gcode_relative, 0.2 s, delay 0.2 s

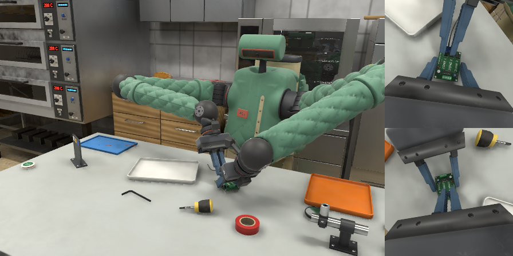R 716 186 45, 30 53 -79, 87 -50 0, 9. L 723 218 18, -34 -59 -73, -87 50 0, 54. Camera 1515 667 490, -76 -57 -31, -60 80 1

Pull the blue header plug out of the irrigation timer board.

T1 G91 G1 X0.1 Y-0.1 Z1.3 A0.0 B0.0 C0.0 S0.1
T2 G91 G1 X0.0 Y0.4 Z-0.1 A0.0 B0.0 C0.0 S44.0
